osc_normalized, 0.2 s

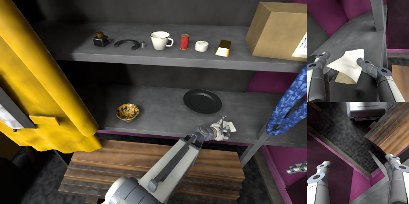R 571 -128 849, 0 0 -100, 0 100 0, 126, tips 0 -75 146, 12 74 147, -12 74 147. L 690 224 704, 90 -19 -38, -36 -82 -44, 45, tips 0 6 144, 12 -74 146, -12 -39 148. Camera 13 65 1415, 46 58 -67, 78 -63 0

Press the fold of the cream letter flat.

[0.000, 0.000, 0.000, 0.000, 0.000, 0.000, -1.00, 0.000, 0.000, 0.000, 0.000, 0.000, 0.000, 0.000, 0.000, 0.000, 0.000, 0.000, 0.000, 0.000, 0.000, 0.000, 0.02, 0.000, 0.000, 0.000, 0.000, 0.000, 0.000, 0.000, -0.057, 0.001]
